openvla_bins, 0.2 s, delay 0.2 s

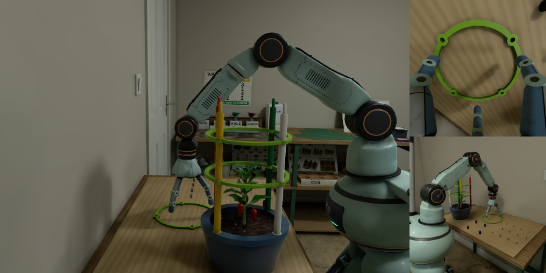R -62 215 1164, -2 98 19, 48 17 -86, 142, tips 0 -82 146, 71 41 146, -71 40 147. Base. Camera 1257, 2 -98 -19

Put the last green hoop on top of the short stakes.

128 140 130 128 128 128 255 128 128 128 128 128 128 128 128 128 128 128 128
